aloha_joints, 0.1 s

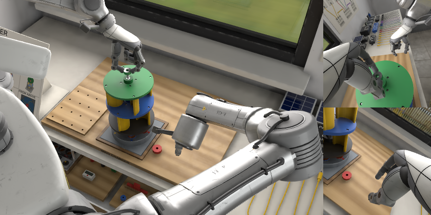R joints 91 26 -104 96 -133 36 -93, 539 104 139, -10 15 -98, 83 56 0, 23, tips 14 24 134, 16 78 136, 7 46 80, -11 43 71. L joints 57 96 -75 108 -50 39 146, 503 327 305, -17 -20 -97, -75 66 0, 9, tips 17 -33 122, 18 -67 123, 7 -48 69, -11 -47 61. Torso joints 833. Camera 39 -471 1086, 42 56 -72, 80 -60 0
[0.996, 1.670, -1.315, 1.889, -0.868, 0.678, 2.545, 0.08, 0.017, -0.033, 0.122, 0.018, -0.067, 0.123, 0.007, -0.048, 0.069, -0.011, -0.047, 0.061, 1.580, 0.460, -1.813, 1.681, -2.327, 0.622, -1.626, 0.22, 0.014, 0.024, 0.134, 0.016, 0.078, 0.136, 0.007, 0.046, 0.080, -0.011, 0.043, 0.071, 0.833]

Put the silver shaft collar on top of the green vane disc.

[1.002, 1.665, -1.317, 1.882, -0.880, 0.687, 2.545, 0.00, 0.017, -0.037, 0.121, 0.018, -0.062, 0.121, 0.007, -0.048, 0.069, -0.011, -0.046, 0.061, 1.580, 0.460, -1.813, 1.681, -2.327, 0.622, -1.626, 0.22, 0.014, 0.023, 0.134, 0.016, 0.078, 0.136, 0.007, 0.047, 0.080, -0.011, 0.043, 0.071, 0.833]
